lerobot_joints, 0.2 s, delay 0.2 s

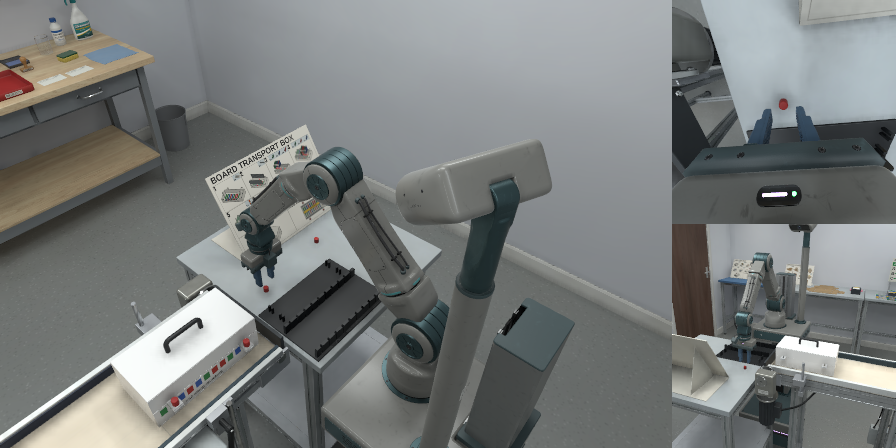R joints -2 35 0 104 0 40 3, 567 25 48, 1 0 -100, 0 -100 0, 34. Torso joints 561. Base. Camera -246 622 1090, 51 -57 -65, -75 -67 -1
{"j1.pos": -2.4, "j2.pos": 35.4, "j3.pos": 0.5, "j4.pos": 104.2, "j5.pos": -0.4, "j6.pos": 40.0, "j7.pos": 3.0, "grip.pos": 31, "t1.pos": 561.3, "forward.pos": 0.0, "left.pos": 0.0, "turn_left.pos": 0.0}

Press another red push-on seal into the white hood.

{"j1.pos": -2.5, "j2.pos": 38.5, "j3.pos": 0.5, "j4.pos": 104.6, "j5.pos": -0.4, "j6.pos": 36.6, "j7.pos": 3.1, "grip.pos": 31, "t1.pos": 561.3, "forward.pos": 0.0, "left.pos": 0.0, "turn_left.pos": 0.0}
